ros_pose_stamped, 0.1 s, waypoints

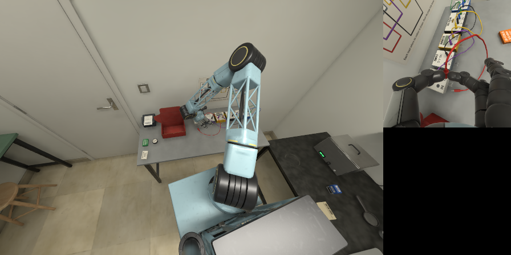R 676 -175 189, 29 -66 -69, -94 -8 -32, 4, tips 0 -16 159, 30 94 177, 0 11 161, -30 94 177. Camera 10 178 1025, 56 -20 -80, -34 -94 0
pose: {position: {x: 0.6764, y: -0.1750, z: 0.1892}, orientation: {x: 0.636, y: -0.665, z: 0.369, w: 0.132}}
gripper: {position: 0.0037}
thumb: {thumb_x: 0.0000, thumb_y: -0.0164, thumb_z: 0.1588}
index: {index_x: 0.0303, index_y: 0.0941, index_z: 0.1765}
middle: {middle_x: 0.0000, middle_y: 0.0106, middle_z: 0.1609}
ring: {ring_x: -0.0303, ring_y: 0.0945, ring_z: 0.1766}

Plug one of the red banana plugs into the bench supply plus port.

pose: {position: {x: 0.6883, y: -0.1827, z: 0.1548}, orientation: {x: 0.620, y: -0.604, z: 0.457, w: 0.205}}
gripper: {position: 0.0003}
thumb: {thumb_x: 0.0000, thumb_y: 0.0006, thumb_z: 0.1476}
index: {index_x: 0.0303, index_y: 0.0942, index_z: 0.1764}
middle: {middle_x: 0.0000, middle_y: -0.0163, middle_z: 0.1410}
ring: {ring_x: -0.0303, ring_y: 0.0940, ring_z: 0.1766}
